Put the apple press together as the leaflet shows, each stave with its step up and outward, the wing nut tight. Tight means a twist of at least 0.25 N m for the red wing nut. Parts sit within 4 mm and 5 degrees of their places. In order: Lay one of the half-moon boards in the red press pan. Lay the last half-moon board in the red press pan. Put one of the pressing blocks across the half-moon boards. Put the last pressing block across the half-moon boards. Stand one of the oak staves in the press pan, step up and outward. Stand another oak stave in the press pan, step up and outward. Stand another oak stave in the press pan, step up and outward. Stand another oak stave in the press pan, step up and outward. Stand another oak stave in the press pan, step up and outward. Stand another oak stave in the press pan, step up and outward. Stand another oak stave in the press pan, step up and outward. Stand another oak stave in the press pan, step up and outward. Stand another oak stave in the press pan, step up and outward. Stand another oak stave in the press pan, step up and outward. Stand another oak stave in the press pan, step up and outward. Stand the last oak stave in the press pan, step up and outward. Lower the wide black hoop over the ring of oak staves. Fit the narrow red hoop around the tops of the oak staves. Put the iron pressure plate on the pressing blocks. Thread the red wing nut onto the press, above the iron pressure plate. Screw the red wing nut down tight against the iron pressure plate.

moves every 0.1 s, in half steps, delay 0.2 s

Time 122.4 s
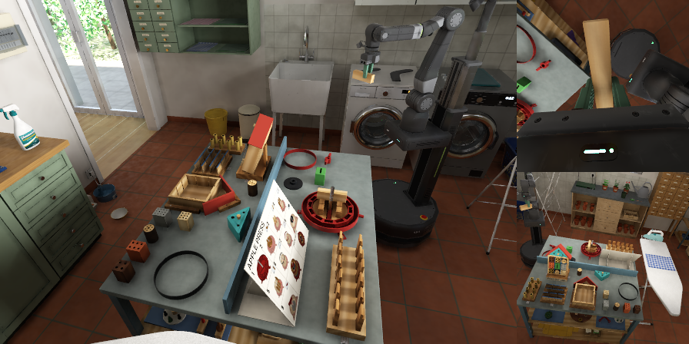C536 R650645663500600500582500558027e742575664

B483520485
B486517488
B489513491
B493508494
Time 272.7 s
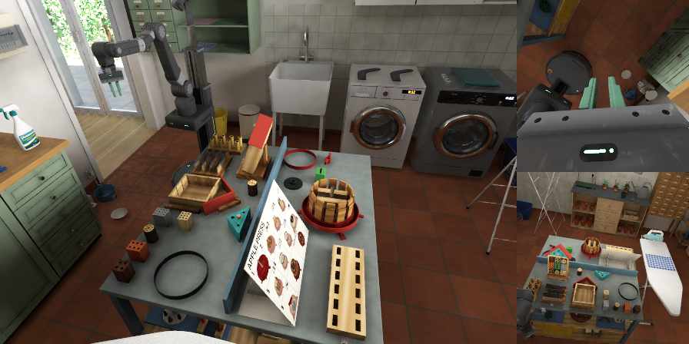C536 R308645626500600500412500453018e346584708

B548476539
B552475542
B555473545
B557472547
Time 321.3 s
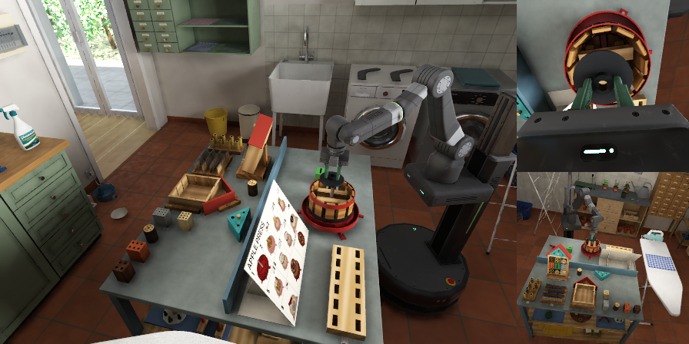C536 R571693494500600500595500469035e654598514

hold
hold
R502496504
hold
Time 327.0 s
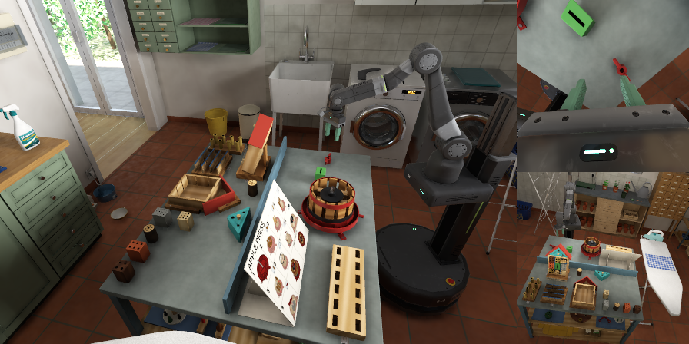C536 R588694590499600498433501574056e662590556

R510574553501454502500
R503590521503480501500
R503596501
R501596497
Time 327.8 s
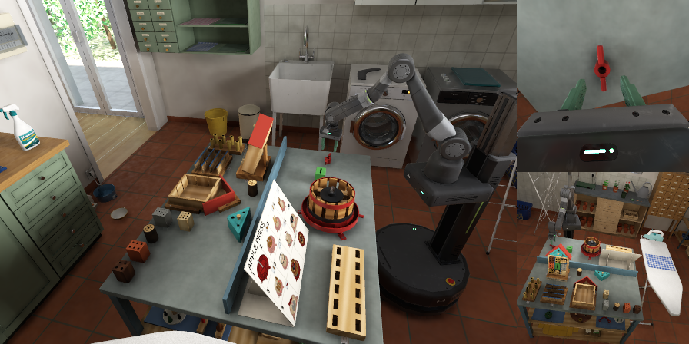C536 R590728603499600499411500546056e646604567

hold
R502498499
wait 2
R501498497
R502498495
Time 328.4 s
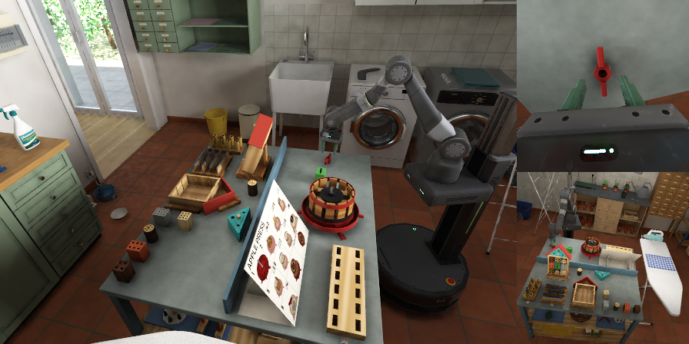C536 R590730603499600499411500546056e645605567

hold
hold
R502500499
R502512499
R501528497
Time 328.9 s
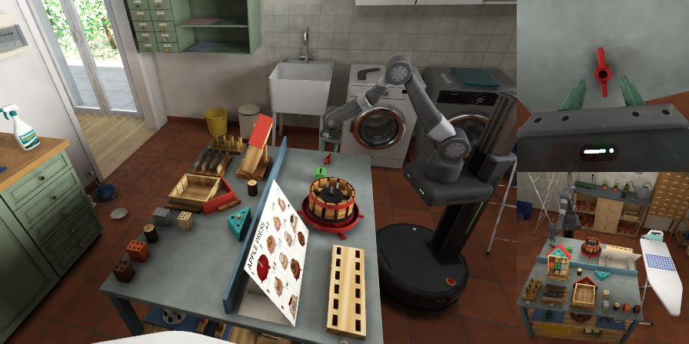C536 R590730602499600499411500546056e645605567

R501544497502498499500
R503550496
R501540497
R501524497
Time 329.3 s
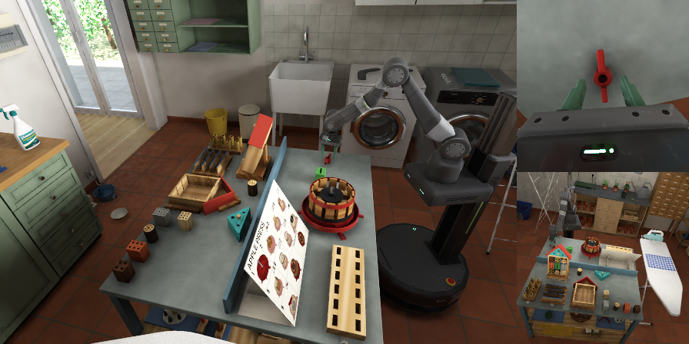C536 R590737602500600500411500545056e640610568

R501512497
hold
R502500499
R502498499500500500460
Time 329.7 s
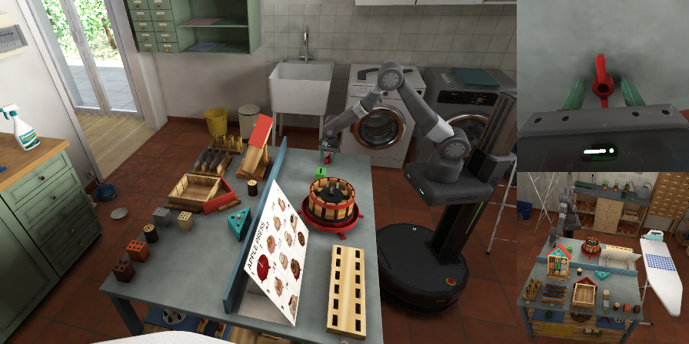C536 R590743602500600500411500545056e638612569

R502498499500500500460
R502498499500500500460
hold
R502498499500500500460
R502498499500500500490
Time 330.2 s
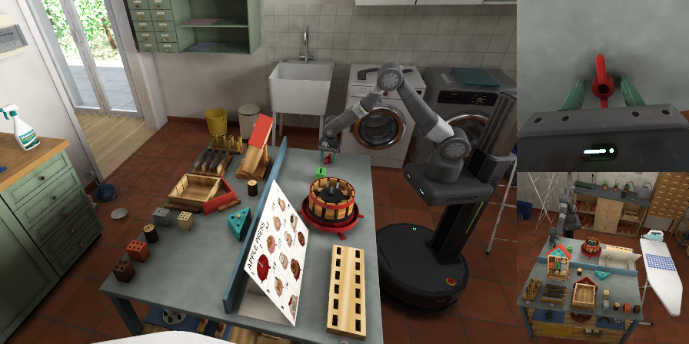C536 R590743602500600499411500545037e638612569

R502498499500500500490
R502498499500500500490
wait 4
R501478497
R501454497
R504424498503500501500
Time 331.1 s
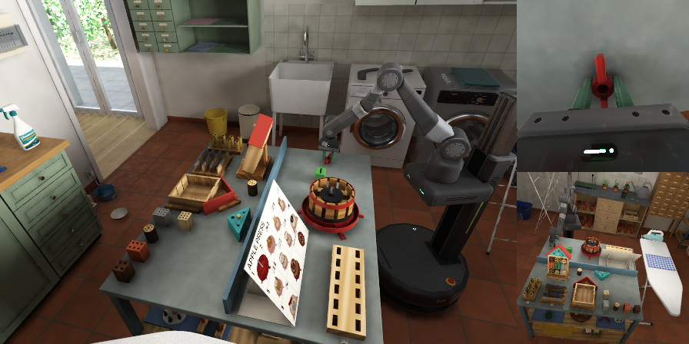C536 R590742602500600499411501545033e639611568

R504400498
R501390497
R501390497
R501390497
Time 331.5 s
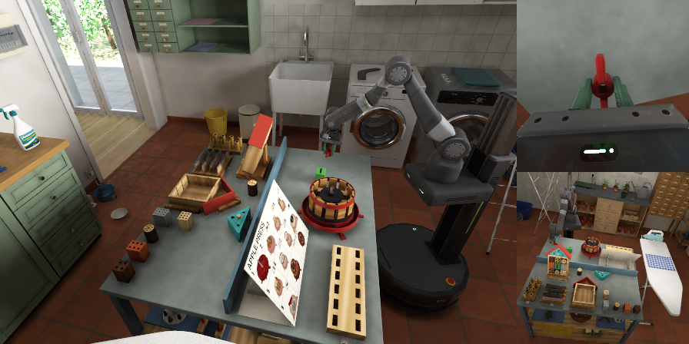C536 R590721602499600501411499545033e649601565

R502392495500502500500
R499396479
R493406459500498500500
R488440424502496499500
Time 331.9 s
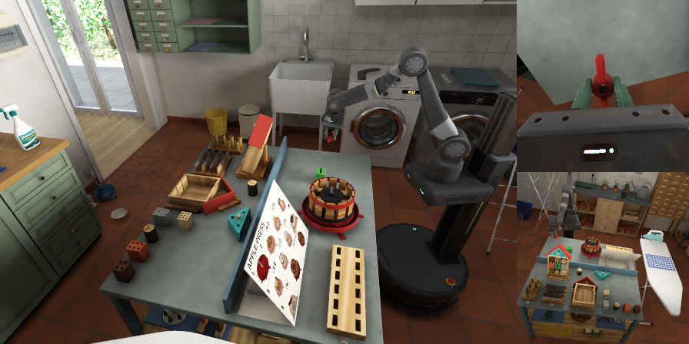C536 R590701601499600500411499546033e660592560

R483474395500494500500
R481492383500494500500
R483496382500494500500
R482498380500494500500
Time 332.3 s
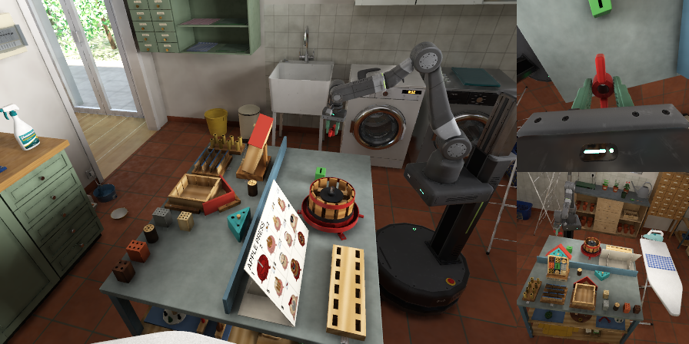C536 R586690582500600501409499542033e663588550

R482498380498494501500
R480498381498494501500
R481498383498494501500
R481500383500494500500
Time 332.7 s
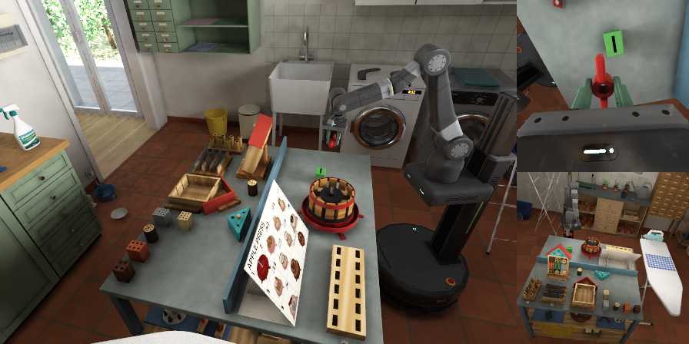C536 R582690556500600501408499538033e663588540

R481500383500494500500
R480498381498494501500
R481498383498494501500
R481498383500494500500
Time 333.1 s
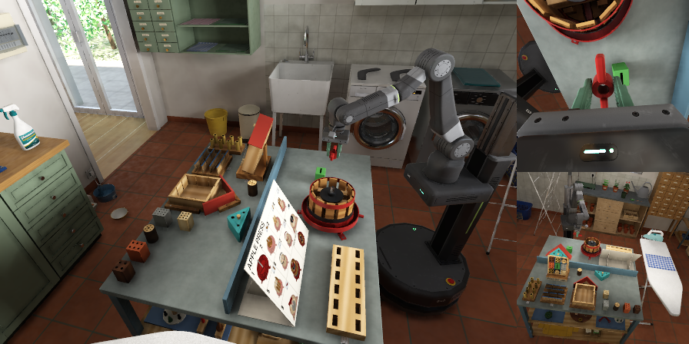C536 R577690529500600501406499534033e660591529

R480500385499494498500
R483506395498494501500
R486516411498494501500
R492528446
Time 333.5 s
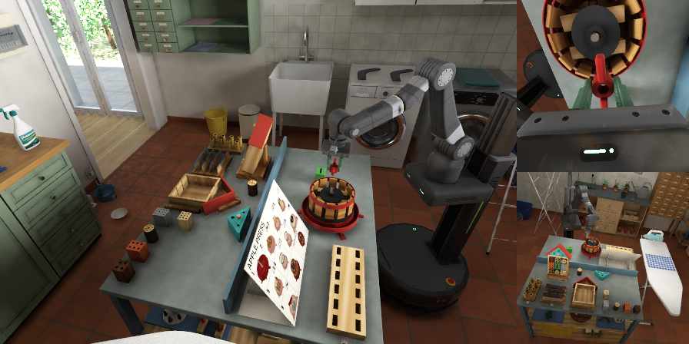C536 R572691500500600501404500529033e656596517

R497534479
R501520497
hold
R502496504
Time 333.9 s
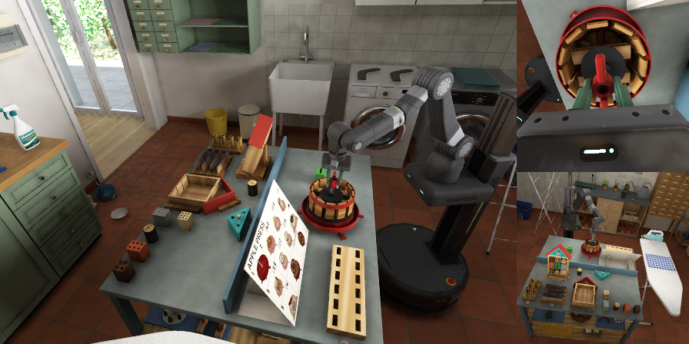C536 R571697493500600501404500528033e653600513

hold
hold
hold
hold
R502498504
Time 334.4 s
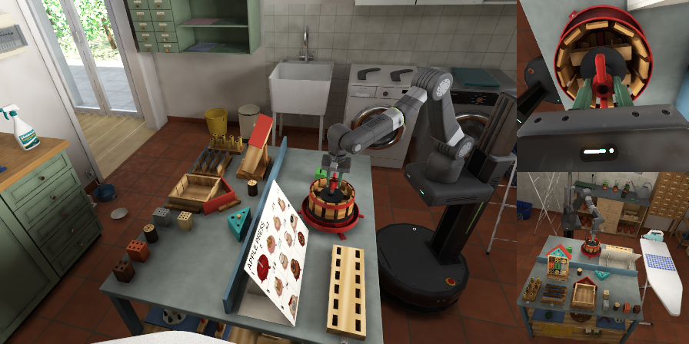C536 R571697493500600501404500528033e653600513

hold
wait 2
R504500503
R504504503498500501500
R501504502
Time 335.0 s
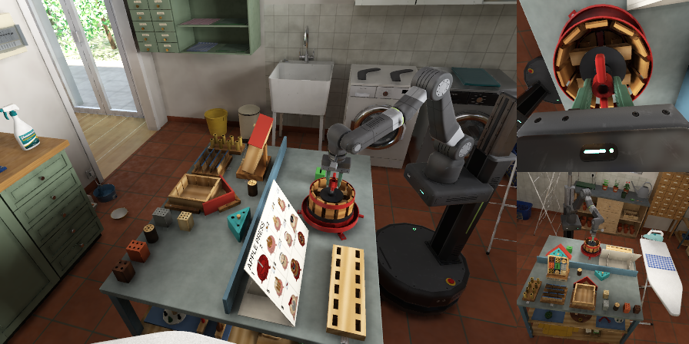C536 R571698493500600501404500528033e653600513

R501502502
R503500501
hold
hold
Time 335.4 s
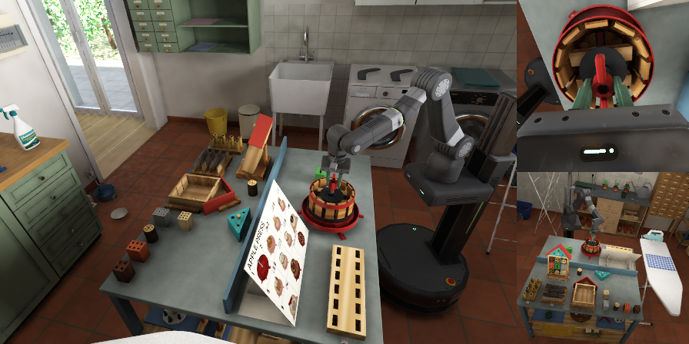C536 R571699493500600500404500528033e652600513

R501498502500520500500
R501500502500558500500
R503502501500582500500
R503502501500588500500
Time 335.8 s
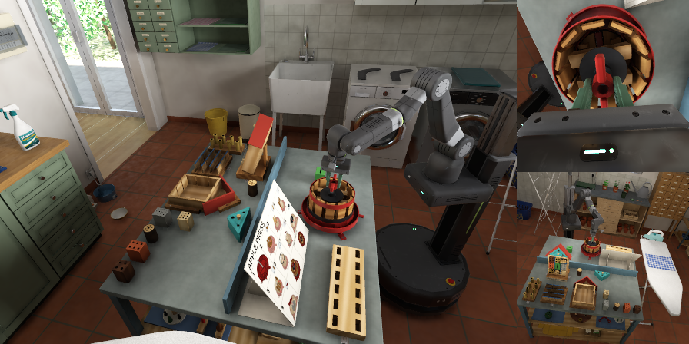C536 R571699493500600500412500547033e652600513

R503502501500588500500
R503502501500588500500
R503502501500588500500
R503502501500588500500
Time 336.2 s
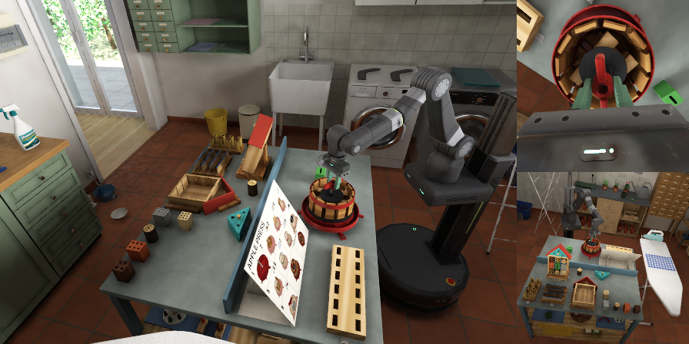C536 R571699493500600500461500592033e652600513

R504502500500590500500
R504502500500590500500
R504502500500588500500
R504500498500588500500
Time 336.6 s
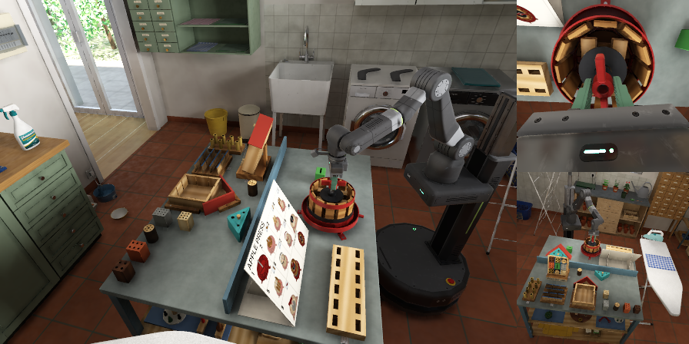C536 R571700493500600500529500596033e652600513

R504500498500588500500
R504502498500588500500
R504502498500590500500
R504502498500590500500
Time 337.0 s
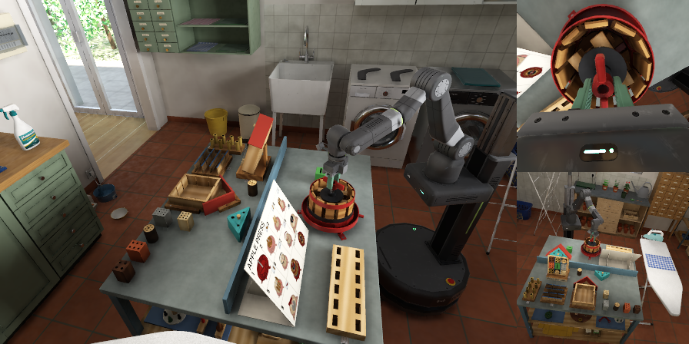C536 R571700494500600500583500556033e652600513

R503500496500588500500
R501502497500588500500
R501502497500588500500
R501502497500588500500
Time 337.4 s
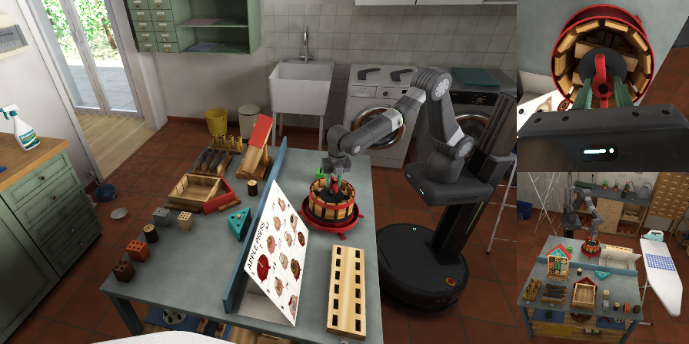C536 R571700494500600500600500490033e652600513

R501502497500588500500
R501502497500590500500
R501500497500568500500
R499500498500532500500
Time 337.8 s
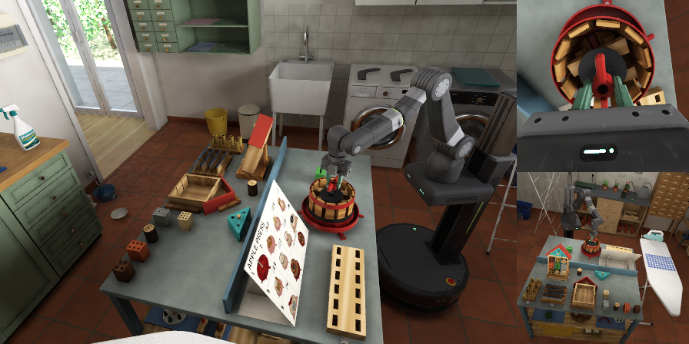C536 R571700494500600500566500425033e652600513

hold
R499500498
hold
R501498502500500500517
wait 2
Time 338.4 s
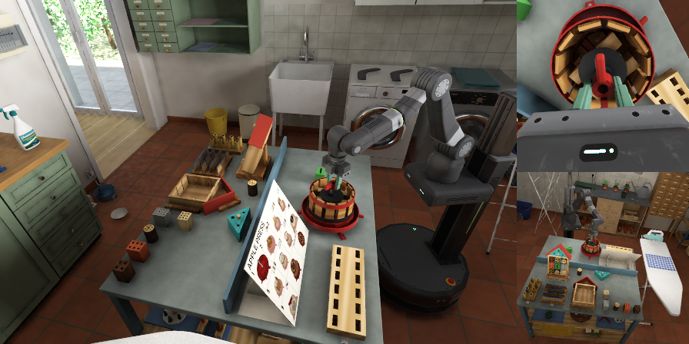C536 R571700494500600500559500420033e652600513

hold
hold
hold
R502488499
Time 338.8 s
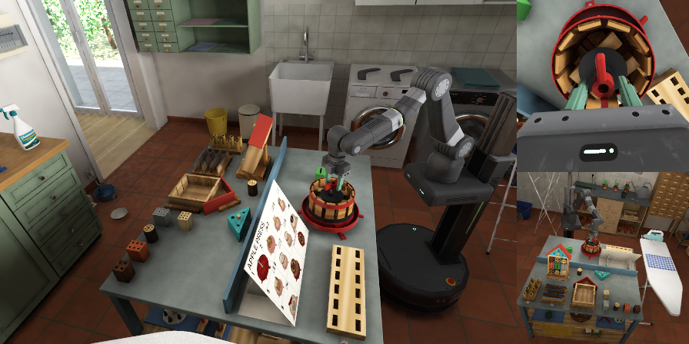C536 R571700494500600500559500419050e652600513

R501470497500498500500
R497462504
R493468512
R488480521500500500460
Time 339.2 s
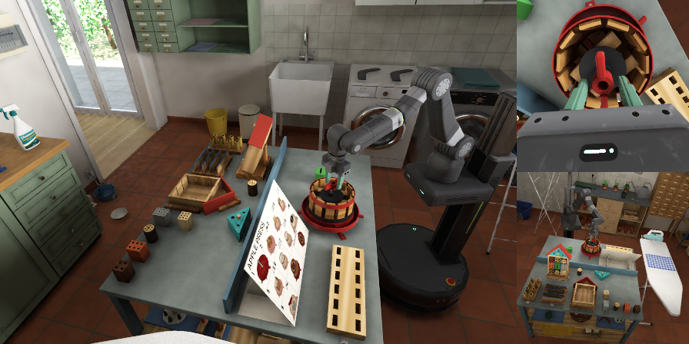C536 R571696493500600500560500420050e653599514

R484490526500500500460
R481498529500500500460
R479506530500500500460
R484514523500500500480
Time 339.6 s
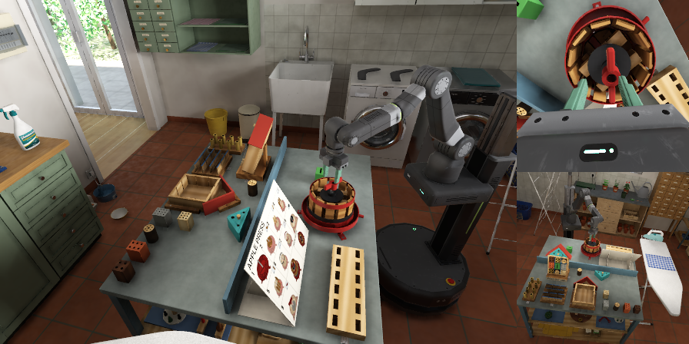C536 R567692498500600500560500420031e651600516

R494526512
R505526506499498503500
R513512509501492502500
R530498512500486500500
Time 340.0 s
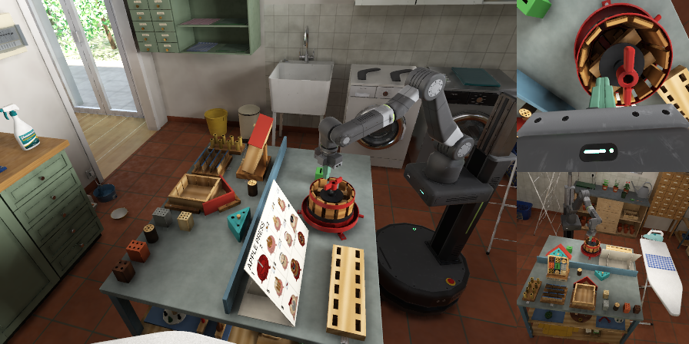C536 R565697502500600500560500420000e649602517

R549498510500478500500
R561498493500470500500
R565498469500464500500
R550500447500462500500
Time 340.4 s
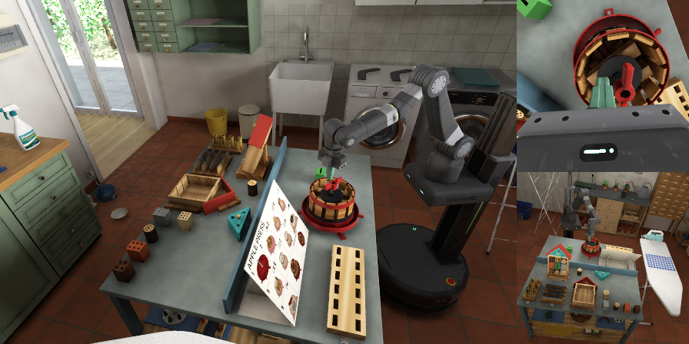C536 R574698503500600500573500432000e655596518

R527500432500460500500
R494500427499460498500
R464500435499462498500
R442502459500462500500
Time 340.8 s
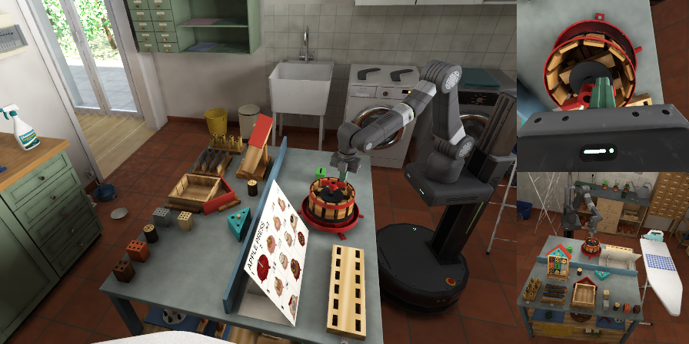C536 R580698491499600500588501453000e658596512

R430502487498460501500
R430500520498462501500
R444500549500462500500
R469498568500462500500
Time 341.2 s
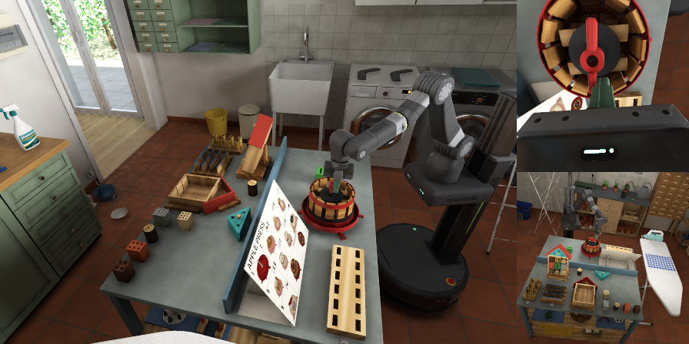C536 R567699484500600500598500482000e648605508

R500500578498462501500
R532498571499460503500
R556498553501460502500
R571500523500462500500
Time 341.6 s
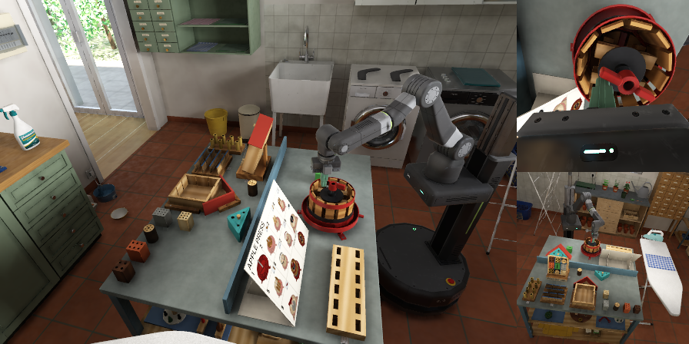C536 R564699500500600500599500516000e648603516

R576500492500462500500
R564500462502462499500
R544500439502462499500
R514502429499460498500
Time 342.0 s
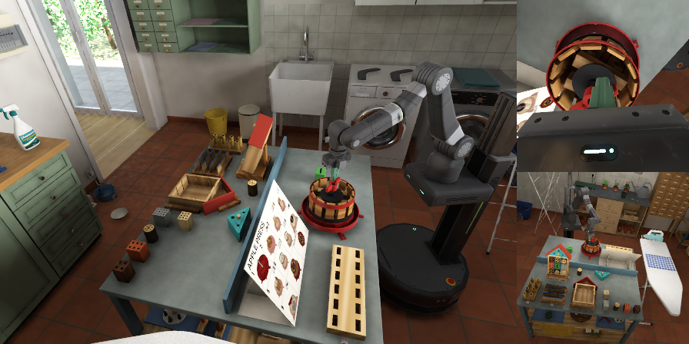C536 R577699501499600500591501541000e658595517

R483502428499460498500
R455502444500462500500
R435500467500462500500
R428500502500462500500
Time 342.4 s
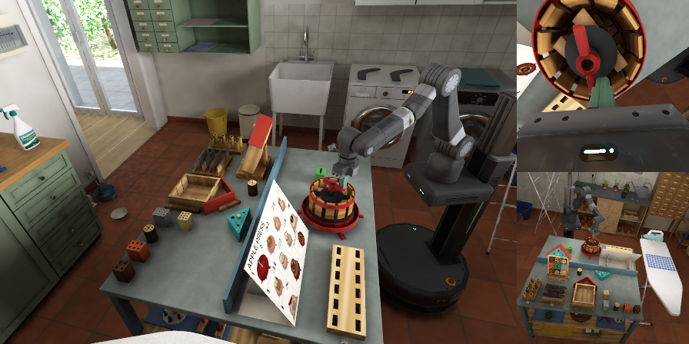C536 R577700486500600500575500567000e655600509

R432500533498462501500
R454498556498462501500
R480500574498462501500
R511500574499460503500
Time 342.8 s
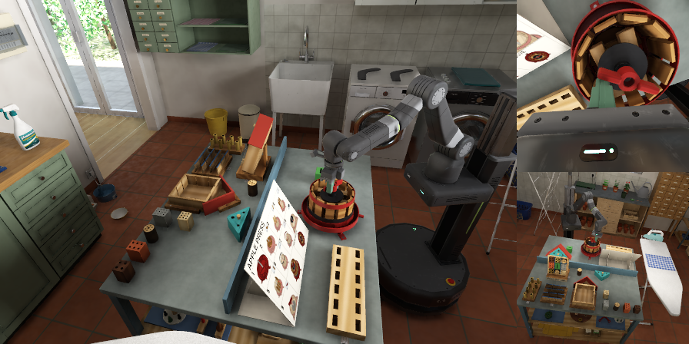C536 R562700488500600500552500586000e645607510

R543498566501460502500
R563498543502462499500
R575500513500462500500
R573500480500462500500
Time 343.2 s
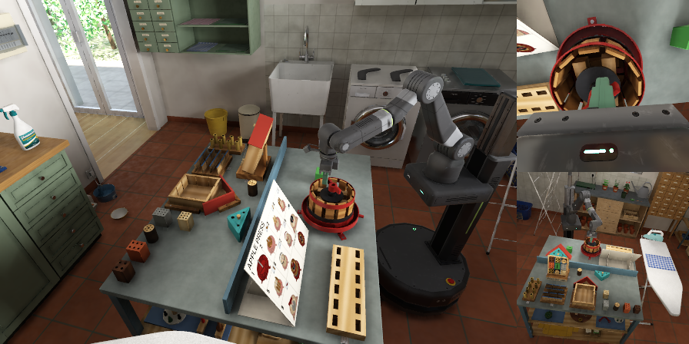C536 R567700502500600500524500597000e651600517

R560500453502462499500
R532502433502460499500
R502502426500460500500
R472500433499462498500
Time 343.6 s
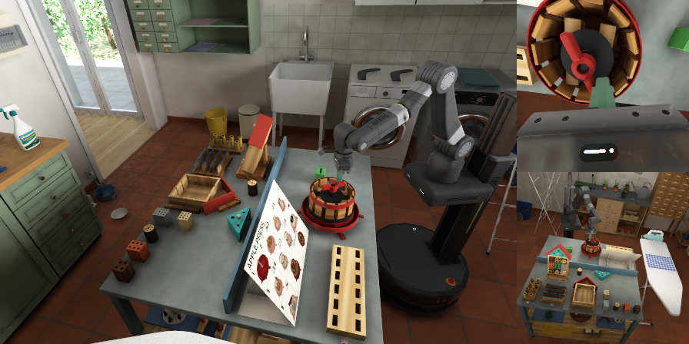C536 R580701496499600500494499600000e658596514

R445500451499462498500
R432500479498462501500
R428500512498462501500
R440500542498460501500
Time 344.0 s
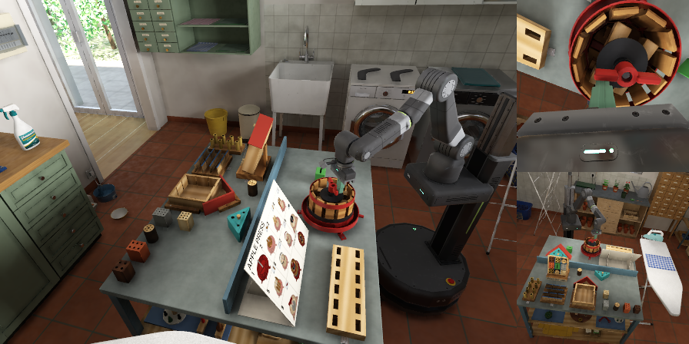C536 R572701483500600501464500593000e651604508

R461500566500460500500
R492498575501462502500
R524500573501462502500
R550498558500462500500
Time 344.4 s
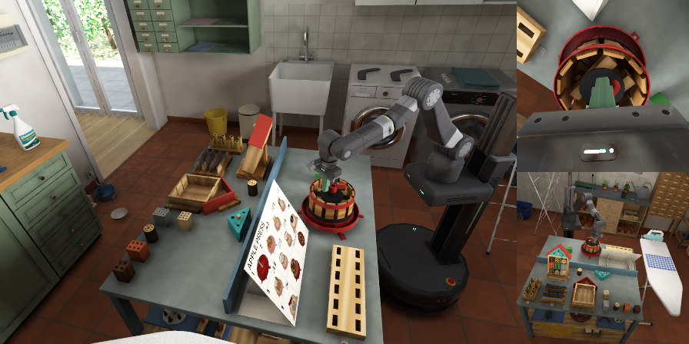C536 R561702495500600500435500576000e645606513

R569500533500462500500
R576500501500462500500
R569500469500460500500
R551500449502462499500
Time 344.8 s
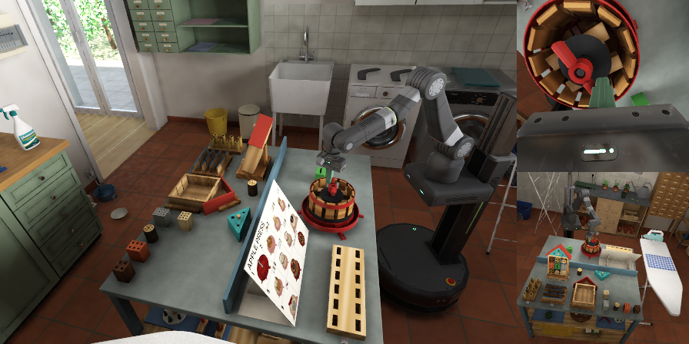C536 R573702503500600500417500556000e654597517

R528500442502468499500
R509500449500476500500
R500500467500484500500
R497488484499492498500
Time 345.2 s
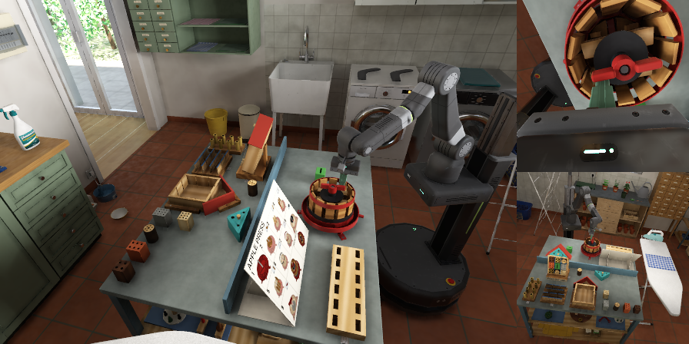C536 R581702492500600501405499532000e658596512

R497470495
R487466506498500501500
R470478517
R458490523500500500540
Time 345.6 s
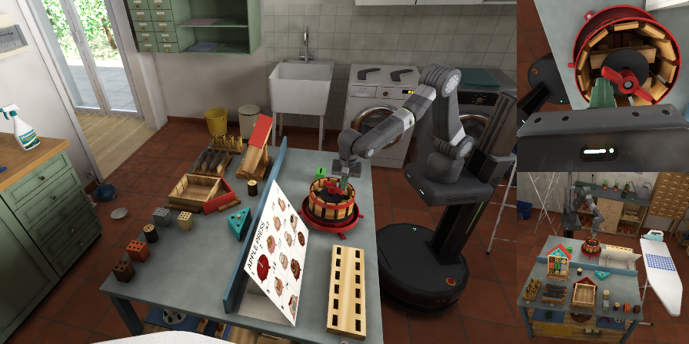C536 R580699489500600500404500527000e658596512

R459498522500500500540
R474498515500500500540
R490498507501500502540
R499500503501500502540
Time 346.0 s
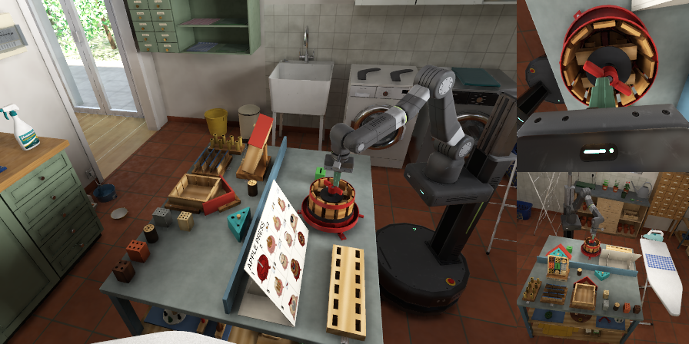C536 R572697493500600500404500527010e653600513

R503498501500500500532
hold
hold
hold
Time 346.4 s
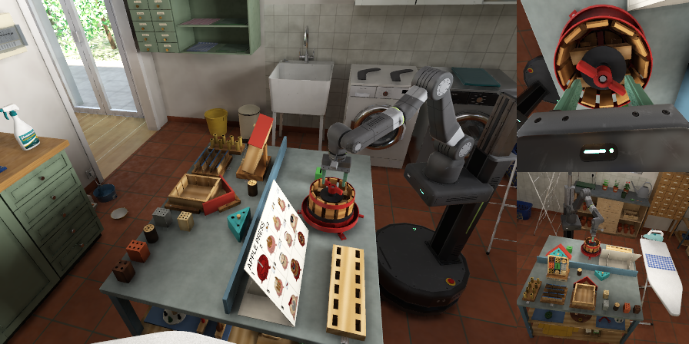C536 R571697493500600500404500527072e653600513

R501510502498504501500
R502522504498508501500
R504526503500508500500
R504522503500508500500
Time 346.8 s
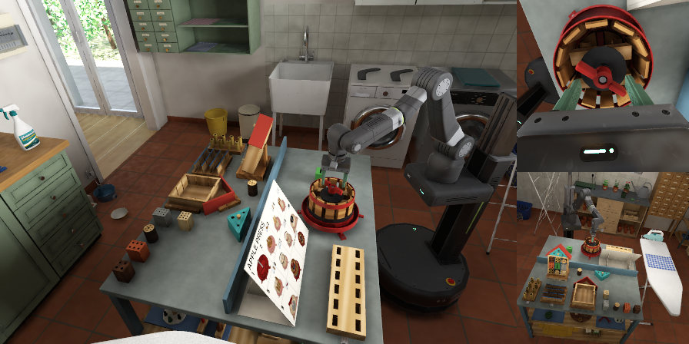C536 R571700494500600500405500531072e652600513

R503512501
hold
hold
hold
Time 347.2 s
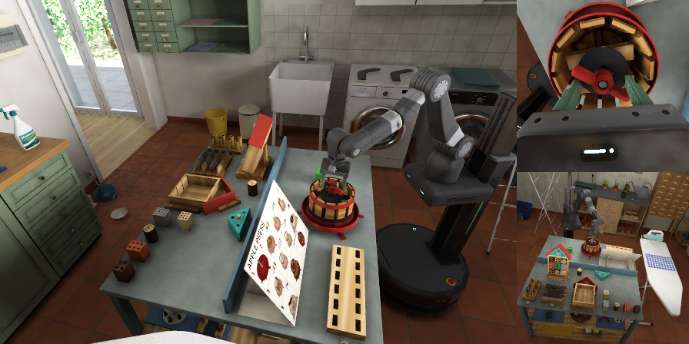C536 R571703493500600500406500533072e651601513

R501498502500512500500
R501498502500526500500
R503500501500530500500
R503500501498530501500
R501498502498530501500
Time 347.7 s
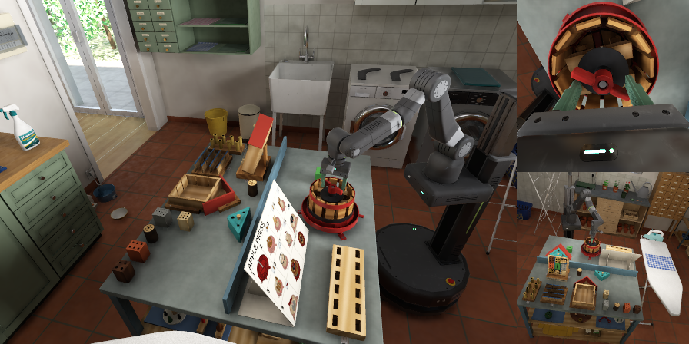C536 R571703493500600500411500545072e651601513

R502498504500530500500
R504498503500530500500
R503498501500530500500
R503498501500530500500
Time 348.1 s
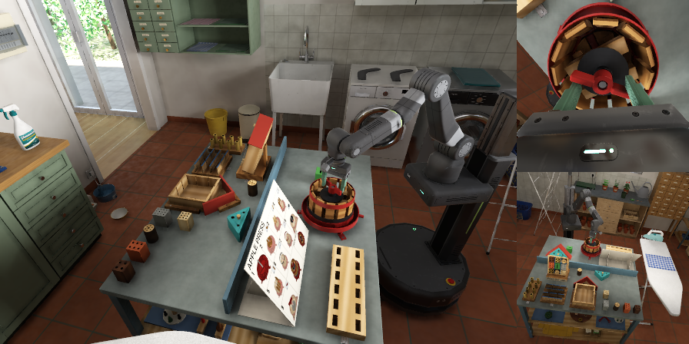C536 R571703494500600499425500567072e651601513

R503498501500530500500
R503498501500530500500
R503498501500530500500
R501498502500528500500
